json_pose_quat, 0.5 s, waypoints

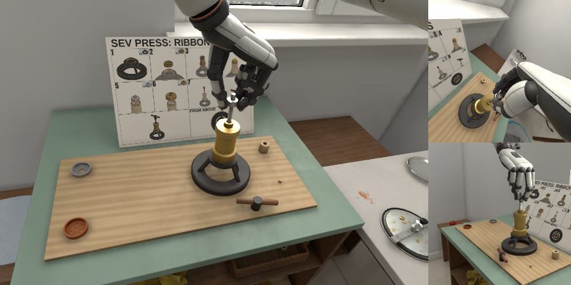R 762 -134 243, 0 0 -100, -8 -100 0, 16, tips 21 46 176, 34 83 178, 9 83 178, -14 61 79, -31 59 72. Camera 343 163 559, 64 -40 -65, -46 -88 10
{"arm": {"position": [0.762, -0.134, 0.243], "rotation": [0.000, -0.999, 0.043, 0.001], "gripper": 0.016, "thumb": [0.021, 0.046, 0.176], "index": [0.034, 0.083, 0.178], "middle": [0.009, 0.083, 0.178], "ring": [-0.014, 0.061, 0.079], "little": [-0.031, 0.059, 0.072]}}

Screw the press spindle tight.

{"arm": {"position": [0.762, -0.133, 0.243], "rotation": [-0.001, -0.994, 0.112, 0.004], "gripper": 0.001, "thumb": [0.025, 0.062, 0.172], "index": [0.031, 0.074, 0.175], "middle": [0.008, 0.073, 0.174], "ring": [-0.015, 0.061, 0.079], "little": [-0.030, 0.059, 0.072]}}
